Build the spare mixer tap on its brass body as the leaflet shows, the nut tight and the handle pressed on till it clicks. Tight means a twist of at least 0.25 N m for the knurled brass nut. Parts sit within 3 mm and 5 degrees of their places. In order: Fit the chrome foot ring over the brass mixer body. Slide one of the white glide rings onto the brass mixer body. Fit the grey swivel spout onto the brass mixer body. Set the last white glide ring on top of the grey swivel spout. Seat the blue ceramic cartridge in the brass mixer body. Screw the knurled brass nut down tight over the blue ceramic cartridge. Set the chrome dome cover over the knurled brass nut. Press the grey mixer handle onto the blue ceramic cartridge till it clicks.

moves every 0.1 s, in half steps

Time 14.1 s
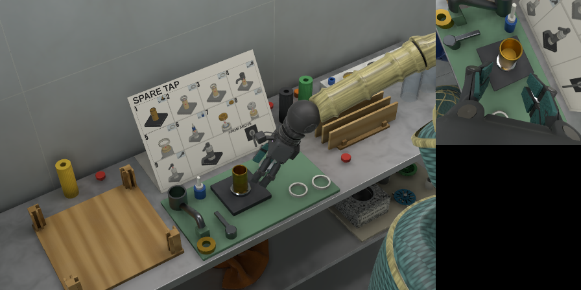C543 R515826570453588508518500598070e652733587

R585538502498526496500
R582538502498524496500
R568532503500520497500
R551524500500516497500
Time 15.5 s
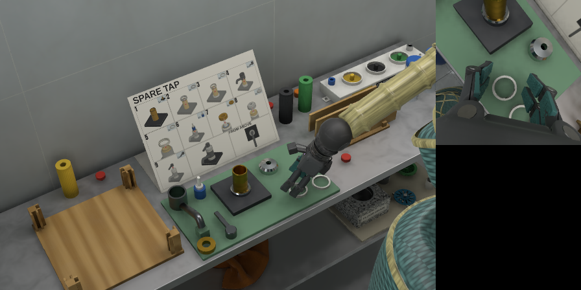C543 R536838571458589518539500592070e664732586

R499516499
R499510499
R500506500
R500504500
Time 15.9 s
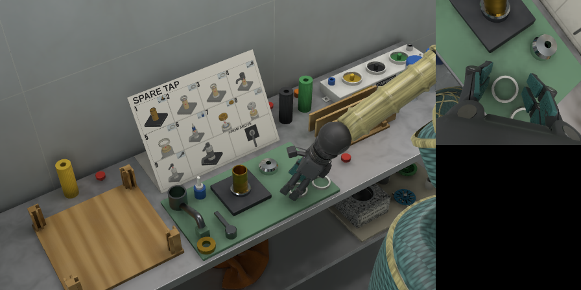C543 R536841571458589518539500592070e663733587

hold
hold
hold
R500500500500500500460
R500500500500500500460
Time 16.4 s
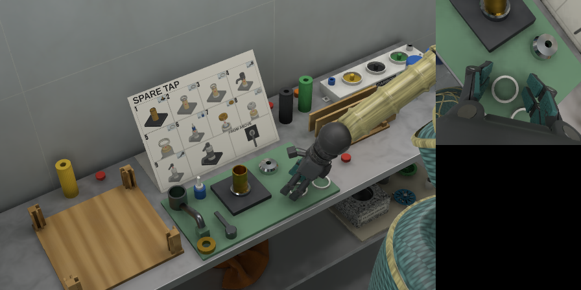C543 R536841571458589518539500592067e663734587

R500500500500500500460
R500500500500500500460
R500500500500500500490
R500500500500500500490
R499488499500500500490
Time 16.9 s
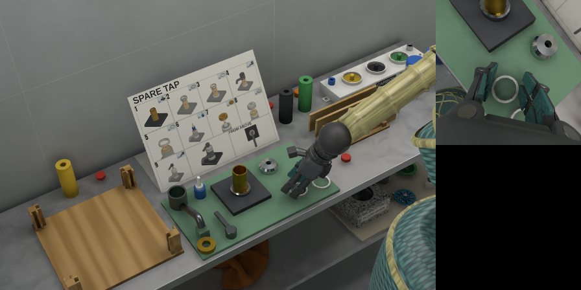C543 R536841571458589518539500592052e664734587

R496470499
R480454498500492500500
R453444498500482500500e483484492
R432442497500476500500e467490497
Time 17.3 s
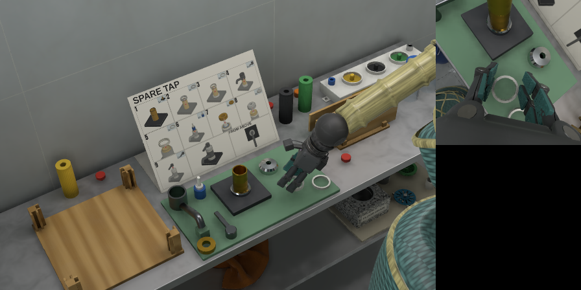C543 R531832571457589515533500594052e663730585

R423442498500474500500e459496500
R422440497500472500500e456504503
R422438497500472500500e455510505
R422440499500472500500
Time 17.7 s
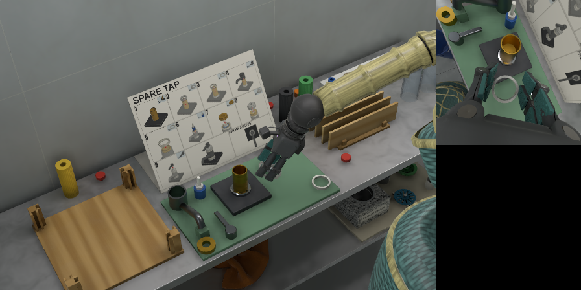C543 R514819570456589506513500599052e653730586

R421440498500472500500
R423454498499472501500
R428482496500474503500
R445512498501480501500
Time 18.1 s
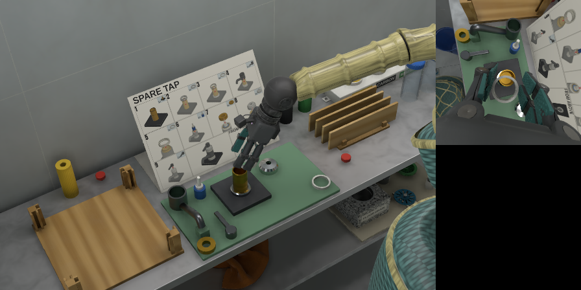C543 R498810569455589496492500600052e641735588

R473528500501490501500
R493526499
R500512500
R501504501
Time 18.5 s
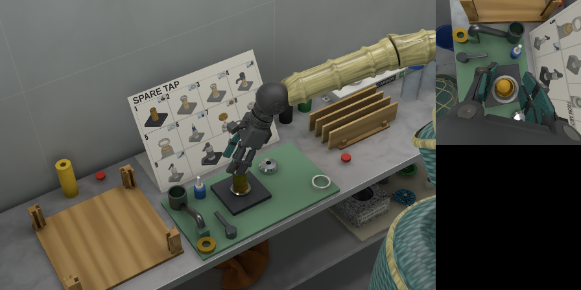C543 R494814569455589495488500599052e637739589

R500502500
hold
hold
hold
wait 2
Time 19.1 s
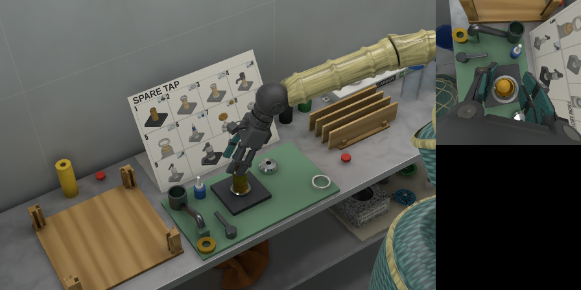C543 R494815570455589495488500599052e637739589

R500508500
R499516499
R499524499
R499528499
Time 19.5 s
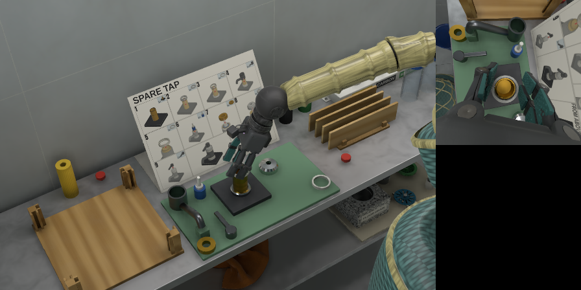C543 R494819569455589495488500599052e636740589

R500540500
R500550500
R500554500
R499552499
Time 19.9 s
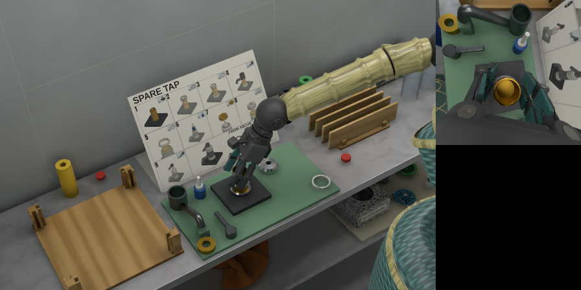C543 R494829570455589495488500599052e635744591

R500538497500500500500
R501524499
R501512499
hold
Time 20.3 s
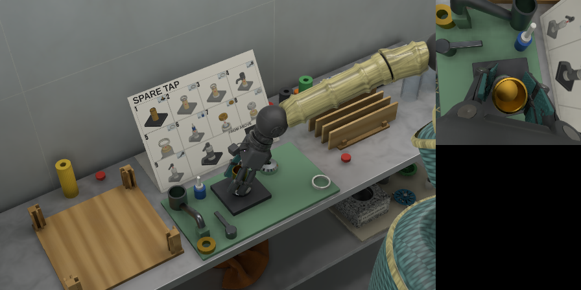C543 R494834569455589495488500599052e634747591

hold
R500500500500500500518
hold
hold
hold
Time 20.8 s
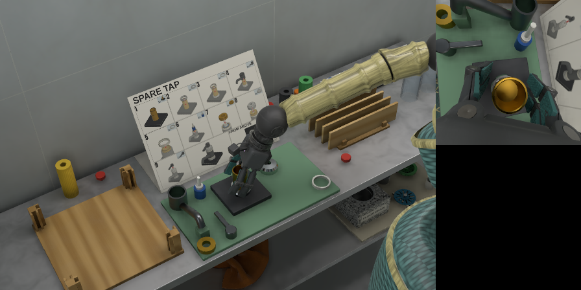C543 R494834570455589495488500599070e634747591

R499496499
R499482499
R499462499
R496438499500498500500
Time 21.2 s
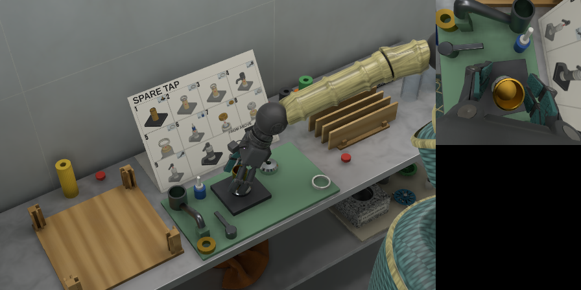C543 R494831569455589495488500599070e634745591

R484428496500496500500
R453446492500490503500
R424478488499484504500
R409504484497480506500
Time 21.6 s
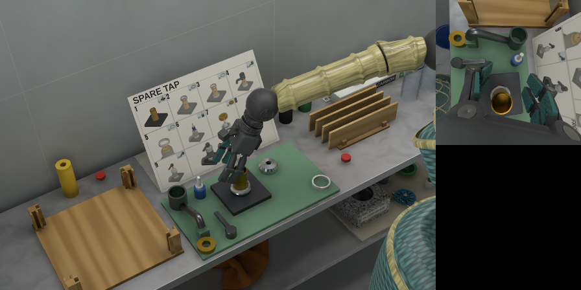C543 R485819568454588491481500598070e628745590

R406514485496480507500
R407518483499480507500
R407518483499480507500
R413518483499480507500
